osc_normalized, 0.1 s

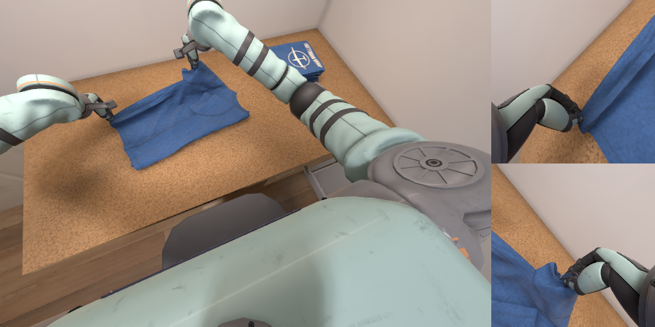R 629 -77 911, 5 4 -100, 98 17 6, 0, tips 15 37 103, 18 47 106, 5 44 104. L 575 226 843, -2 0 -100, -99 -14 2, 0, tips 15 -37 103, 18 -47 105, 6 -39 102. Base. Camera 137 -24 1303, 29 -19 -94, -38 -92 7

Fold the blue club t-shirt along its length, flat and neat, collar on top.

[-0.053, -0.009, 0.000, -0.007, 0.007, 0.065, 1.00, 0.000, 0.000, 0.000, 0.000, 0.000, 0.000, 0.000, 0.000, 0.000, -0.012, 0.000, 0.005, 0.000, 0.000, 0.000, 1.00, 0.000, 0.000, 0.000, 0.000, 0.000, 0.000, 0.000, 0.000, 0.000, 0.000, 0.000, 0.000]
